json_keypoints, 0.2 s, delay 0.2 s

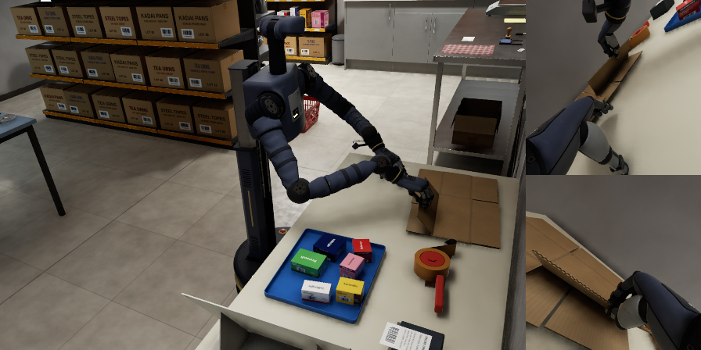R 676 -170 837, 35 0 -94, 94 0 35, 0, tips 16 40 123, 19 53 123, 4 54 123, -12 54 122, -27 54 108. L 512 55 785, 20 -12 -97, -81 53 -24, 96, tips 8 8 124, 21 -105 124, 4 -106 125, -13 -107 122, -28 -103 103. Base. Camera 778 -1628 1786, -40 77 -49, 91 42 -9
{"right": {"points": [634.0, -169.2, 949.4, 666.7, -169.8, 833.5, 685.5, -169.7, 840.5], "thumb": [16.1, 39.9, 122.8], "index": [19.1, 53.0, 122.8], "middle": [4.0, 54.2, 123.4], "ring": [-12.4, 53.6, 121.7], "little": [-27.2, 54.3, 108.5]}, "left": {"points": [488.1, 70.2, 901.4, 465.0, 86.0, 771.1, 559.5, 24.6, 798.5], "thumb": [7.7, 7.8, 123.6], "index": [21.2, -105.3, 124.4], "middle": [3.8, -106.3, 124.9], "ring": [-12.6, -107.1, 121.7], "little": [-27.6, -103.1, 102.9]}, "base": [0.0, 0.0, 0.000]}

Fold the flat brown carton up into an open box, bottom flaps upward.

{"right": {"points": [635.7, -169.3, 948.9, 667.2, -169.6, 832.7, 686.0, -169.6, 839.5], "thumb": [20.1, 71.6, 105.0], "index": [19.8, 40.1, 116.8], "middle": [4.4, 47.4, 120.2], "ring": [-11.5, 50.1, 120.2], "little": [-27.2, 54.2, 108.4]}, "left": {"points": [484.6, 72.1, 888.0, 477.0, 76.4, 761.9, 541.7, 35.0, 781.6], "thumb": [75.0, -70.5, 95.6], "index": [25.8, -138.4, 102.0], "middle": [4.3, -142.2, 112.3], "ring": [-15.2, -131.5, 110.3], "little": [-33.8, -112.2, 96.9]}, "base": [0.0, 0.0, 0.001]}
